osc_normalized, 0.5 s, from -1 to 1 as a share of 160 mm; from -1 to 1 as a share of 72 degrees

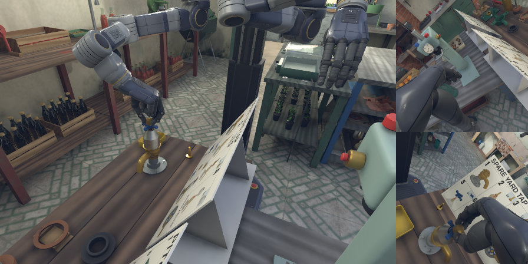R 543 -139 192, 1 1 -100, -50 87 1, 12, tips 16 33 124, 24 61 126, 6 60 125, -10 43 56, -22 42 51. L 422 292 375, 0 0 -100, -100 0 0, 96, tips 15 12 123, 21 -106 124, 4 -106 125, -13 -107 122, -28 -104 102. Base. Camera 1022 224 546, -76 -32 -56, -41 91 4

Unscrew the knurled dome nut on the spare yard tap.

[0.000, -0.002, 0.001, -0.002, -0.002, 0.027, 1.00, -0.007, -0.049, 0.031, 0.002, 0.024, 0.012, 0.004, 0.024, 0.019, 0.000, 0.000, 0.000, 0.000, 0.000, 0.000, 0.000, 0.001, 0.000, 0.000, 0.000, 0.000, -1.00, 0.000, 0.000, 0.000, 0.000, 0.000, 0.000, 0.000, 0.000, 0.000, 0.000, 0.000, 0.000, 0.000, 0.000, 0.000, 0.000, 0.000, 0.000]
